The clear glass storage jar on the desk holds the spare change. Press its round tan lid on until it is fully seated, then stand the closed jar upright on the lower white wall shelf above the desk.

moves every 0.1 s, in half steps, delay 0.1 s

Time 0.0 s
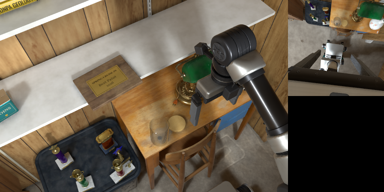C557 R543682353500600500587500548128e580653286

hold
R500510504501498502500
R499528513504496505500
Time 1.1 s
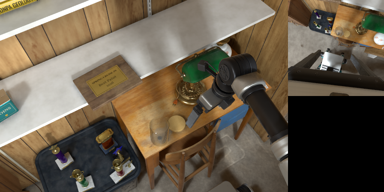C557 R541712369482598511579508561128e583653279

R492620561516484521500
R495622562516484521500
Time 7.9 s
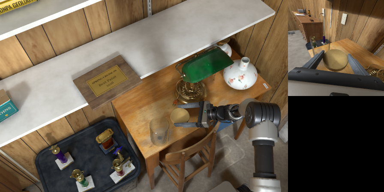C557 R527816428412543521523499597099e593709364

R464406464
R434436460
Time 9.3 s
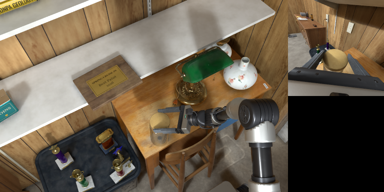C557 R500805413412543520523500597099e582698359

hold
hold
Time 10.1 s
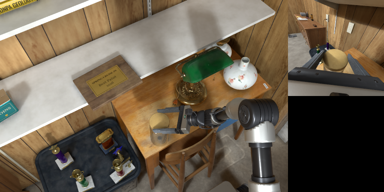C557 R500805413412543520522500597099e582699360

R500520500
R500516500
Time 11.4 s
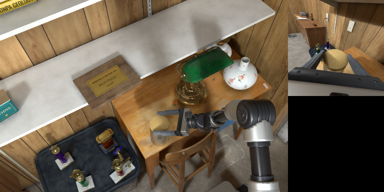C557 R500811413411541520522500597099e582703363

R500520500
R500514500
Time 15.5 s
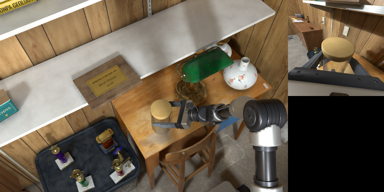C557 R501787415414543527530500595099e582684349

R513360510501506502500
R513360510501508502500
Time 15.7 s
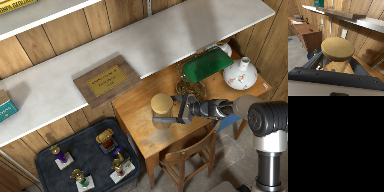C557 R502775416414543528531500595099e582677342

R513360510501508502500
R512360508
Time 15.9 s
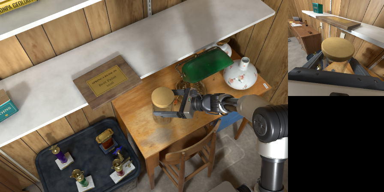C557 R503766416415543530533500594099e582673339

R512360508501506502500
R513358510503506501500
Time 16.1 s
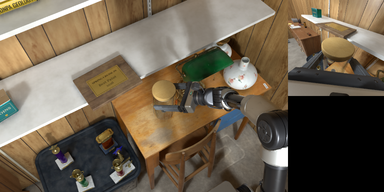C557 R504754417415543531535500594099e582668331

R511360515503508501500
R508362523502508499500
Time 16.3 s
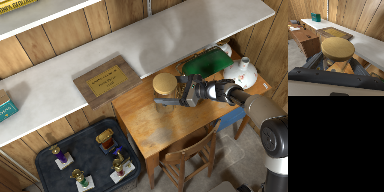C557 R506739418416542534537500593099e582662321

R501368541500508500500
R495378562501510502500
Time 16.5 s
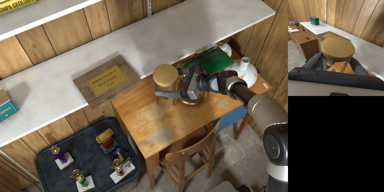C557 R506727421417543536540500592099e581660317

R485398588501514502500
R476422609501520502500
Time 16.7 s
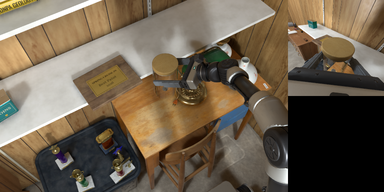C557 R506720425418543537541500591099e581660317

R468450624501522502500
R465474632501522502500
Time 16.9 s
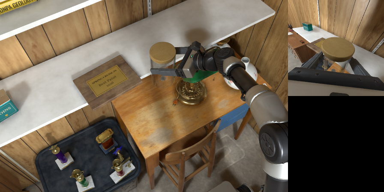C557 R503713438421543543548500588099e579663323

R461492633501520502500
R461502633503518501500
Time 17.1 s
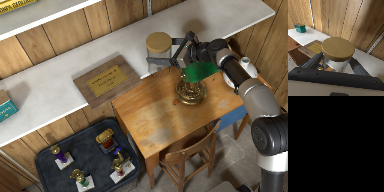C557 R500712446423543547552500586099e577666327

R463504624503516501500
R468506611503514501500
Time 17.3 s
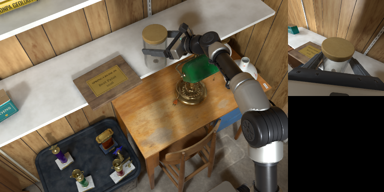C557 R496712460426543551557500582099e572675339

R472510594501514502500
R477516576501512502500
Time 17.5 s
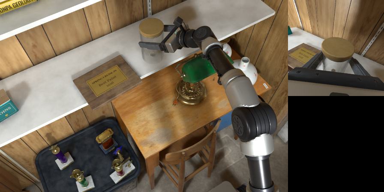C557 R493713469428543554560500580099e568681345

R483522556
R490528537
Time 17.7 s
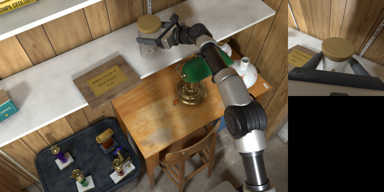C557 R491715475429543556562500578099e565687350

R496530520503502501500
R498528510
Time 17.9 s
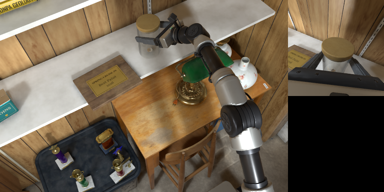C557 R491718477429542556562500578099e564689352

R499522503
R500516500
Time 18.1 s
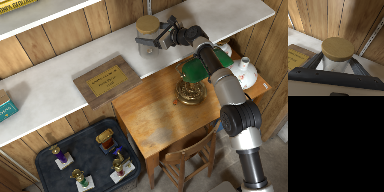C557 R491719477429542557563500578099e565689352

hold
R502504499
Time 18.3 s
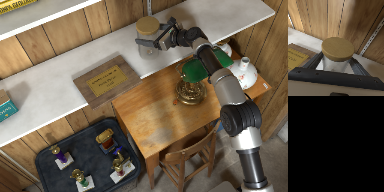C557 R490721477429542557563500578099e565690352

hold
hold
R502502499500500500529
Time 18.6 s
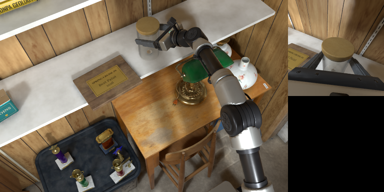C557 R491721477429542557563500578099e565690352

hold
R500502500
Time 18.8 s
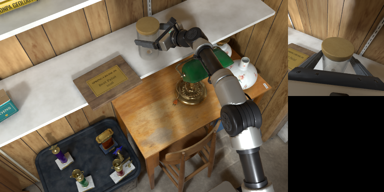C557 R491721477429542557563500578128e565689352

hold
R501500497
R514498487497500499500
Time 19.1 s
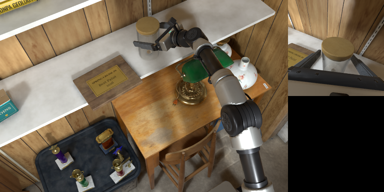C557 R491721477429542557563500578128e565690352

R531494475497500497500
R555488456496500495500
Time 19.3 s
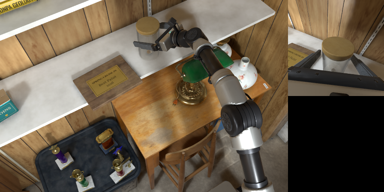C557 R492721476429542557563500578128e566687350

R574484441496500495500
R588482428495500494500e540422427
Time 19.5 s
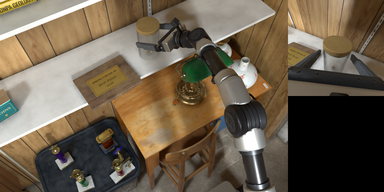C557 R495721474430543557563500578128e568685349

R593482423495500494500
R585484429494500492500
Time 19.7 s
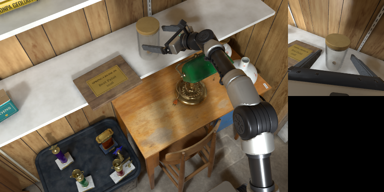C557 R504718466431545556563500578128e573674339

R572486440
R555490456496498495500
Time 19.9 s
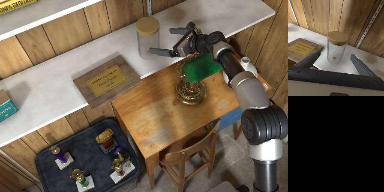C557 R510717461432547556563500577128e575672336

R537494470497498497500
R521496484
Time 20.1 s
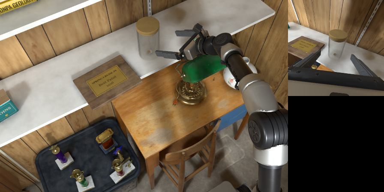C557 R515716457432548556563500577128e577668332

hold
R504500498499500498500
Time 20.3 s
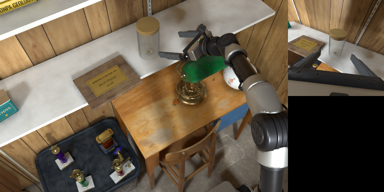C557 R518716455432549555563500578128e578667330

R500502500
hold
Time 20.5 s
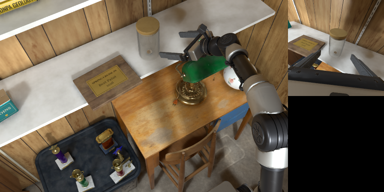C557 R518716455433550555563500578128e578667330

hold
hold
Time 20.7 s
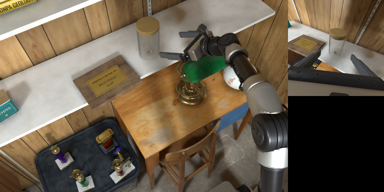C557 R518716455433550555563500578128e578667330

hold
hold
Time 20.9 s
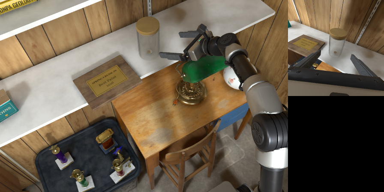C557 R518716455433550555563500578128e578667330

hold
hold
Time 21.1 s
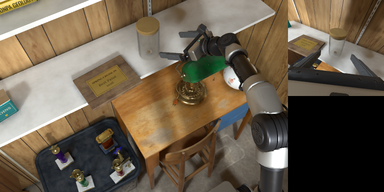C557 R518716455433550555563500578128e578667330

hold
hold
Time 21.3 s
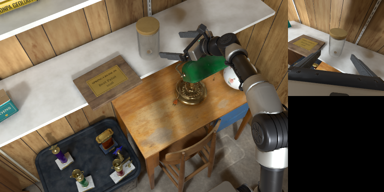C557 R518716455433550555563500578128e578667330

done
